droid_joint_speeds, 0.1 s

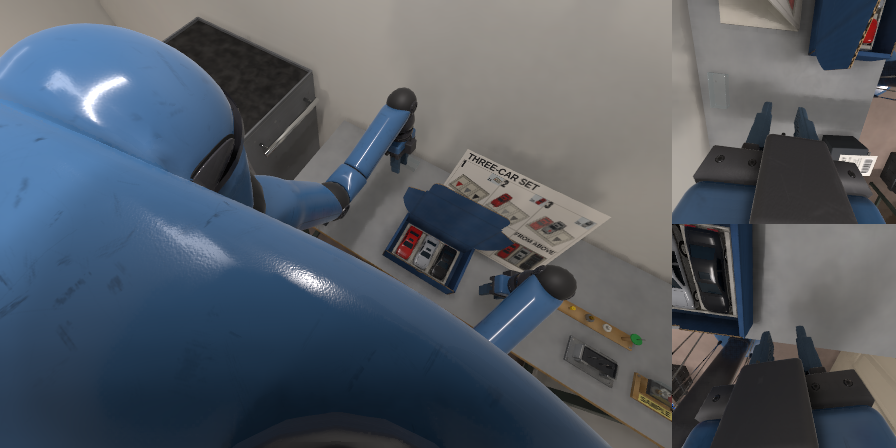R joints 10 2 104 2 -106 -34, 440 -270 117, 0 4 -100, 42 -91 -3, 34. L joints 3 28 81 15 -109 -88, 592 186 197, 0 -25 -97, -100 0 0, 34. Torso joints 786. Base. Camera 74 37 887, 29 24 -93, 63 -77 0

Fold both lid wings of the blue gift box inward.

[-0.03, 0.00, 0.01, -0.01, -0.01, 0.03, 0.63, 0.02, 0.01, -0.02, 0.01, 0.01, -0.02, 0.63, 0.000, -0.079, -0.192, 0.20]
